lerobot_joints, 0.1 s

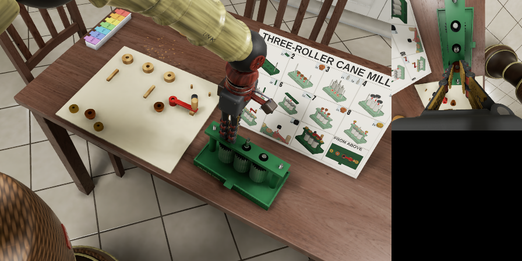R joints -4 32 27 77 0 44 -115, 677 47 156, -1 0 -100, -88 -48 1, 17. Torso joints 258. Camera 356 -373 898, 26 51 -82, 90 -44 1
{"j1.pos": -4.0, "j2.pos": 32.0, "j3.pos": 27.1, "j4.pos": 77.4, "j5.pos": 0.1, "j6.pos": 43.7, "j7.pos": -114.7, "grip.pos": 13, "t1.pos": 257.7}

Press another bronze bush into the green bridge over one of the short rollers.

{"j1.pos": -4.0, "j2.pos": 30.8, "j3.pos": 27.2, "j4.pos": 78.3, "j5.pos": 0.2, "j6.pos": 43.4, "j7.pos": -114.8, "grip.pos": 13, "t1.pos": 257.7}
